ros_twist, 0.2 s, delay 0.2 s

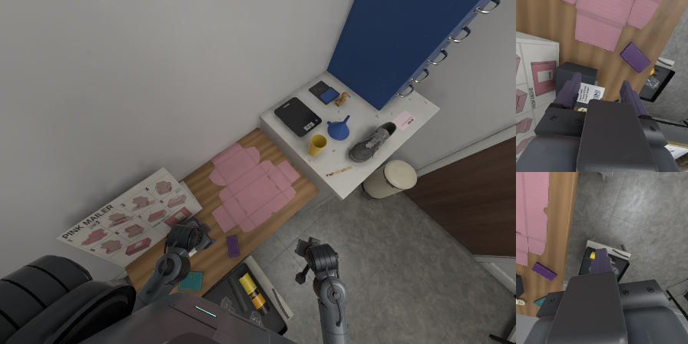R 267 -154 960, 12 3 -99, -2 -100 -3, 0. L 173 229 960, 12 -1 -99, -44 -90 -4, 74. Base. Head 21 69. Camera 212 20 1747, 34 13 -93, 36 -93 0

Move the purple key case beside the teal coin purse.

right_twist: {linear: {x: 0.000, y: 0.000, z: 0.000}, angular: {x: 0.00, y: 0.00, z: 0.00}}
right_gripper: {position: 0.000}
left_twist: {linear: {x: 0.000, y: 0.000, z: 0.000}, angular: {x: 0.00, y: 0.00, z: 0.00}}
left_gripper: {position: 0.074}
cmd_vel: {linear: {x: 0.151, y: -0.133}, angular: {z: 0.65}}
head: {pan: 0.00, tilt: 0.00}
